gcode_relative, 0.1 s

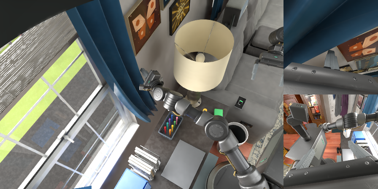R 335 -156 1605, -27 84 -47, 94 34 6, 110. L 901 78 1511, 93 -34 -13, -14 -65 75, 0. Camera 356 563 2491, 40 -32 -86, -77 -63 -12

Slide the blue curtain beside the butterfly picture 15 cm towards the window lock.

T1 G91 G1 X-0.1 Y-0.1 Z0.0
T2 G91 G1 X-2.3 Y12.2 Z-0.1 A1.0 B0.2 C0.2 S0.1
